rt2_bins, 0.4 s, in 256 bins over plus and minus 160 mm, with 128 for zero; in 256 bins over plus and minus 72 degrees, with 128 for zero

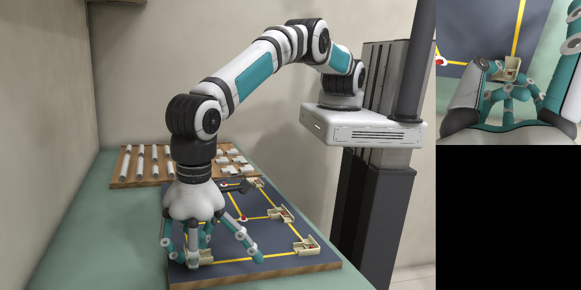R 510 570 43, 0 -1 -100, 53 85 -1, 30, tips 0 -23 147, 111 -36 130, 14 18 147, -13 18 147, 20 6 93. Base. Camera 468 1034 387, 1 -96 -28, -100 -1 3

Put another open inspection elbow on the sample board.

0 128 128 121 128 128 128 231 128 128 128 128 128 128 128 128 128 128 128 128 128 128 128 128 128 128
